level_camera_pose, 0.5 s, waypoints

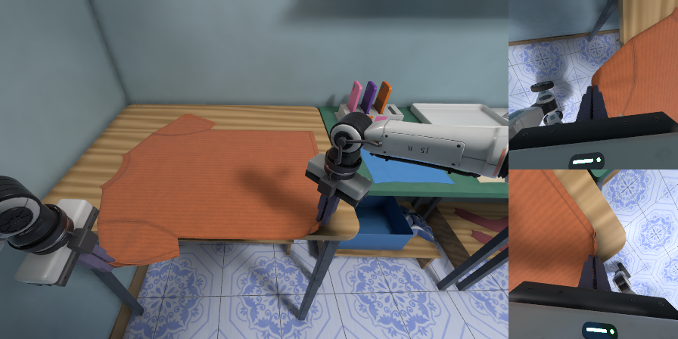R 177 501 369, 0 100 0, 68 0 -74, 4. L -312 484 239, 0 98 20, 3 -20 98, 3. Base. Head 2 42. Camera 1332, 0 67 74, 100 0 0
R544625342500600500568500426004 L422621310500598520503480598003 B500500500 E500500

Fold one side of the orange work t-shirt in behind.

R545625335500600500568500427001 L423620301501599515504485599000
